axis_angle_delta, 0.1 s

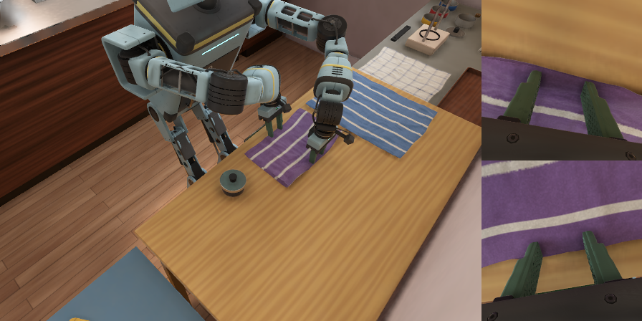R 368 63 876, 25 0 -97, 1 -100 1, 46. L 554 66 874, 0 2 -100, 0 -100 -2, 45. Base. Camera 840 -661 1745, -42 47 -78, 74 68 1

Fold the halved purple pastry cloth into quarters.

right position: 0.0 0.0 -0.2; rotation: 0.98 0.18 0.01 0.5; gripper: 3.9
left position: 0.0 0.1 -0.3; rotation: 0.15 0.21 -0.97 0.5; gripper: 3.9
base: 0.0 0.0 0.0
